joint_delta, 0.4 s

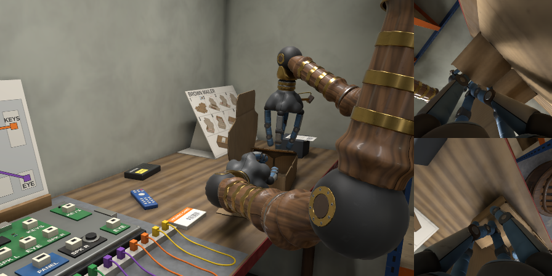R joints -17 26 25 90 -12 -108 -129, 718 -252 119, 8 -2 -100, -49 87 -6, 0, tips 0 24 162, 32 5 189, 0 31 189, -32 4 190. L joints 89 15 -111 84 104 -46 -98, 612 -44 72, 40 -91 -13, -6 11 -99, 0, tips 0 -26 162, 32 -5 190, -1 -34 190, -32 -4 190. Torso joints 445. Base. Camera -69 725 401, 76 -62 -22, -63 -78 1

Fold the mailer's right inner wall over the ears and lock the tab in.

R466466455523425532545500t500502498i499500500m500504501 L504487509477516479465500t500499499i502509500m500501500r502511499 T499 B500500500
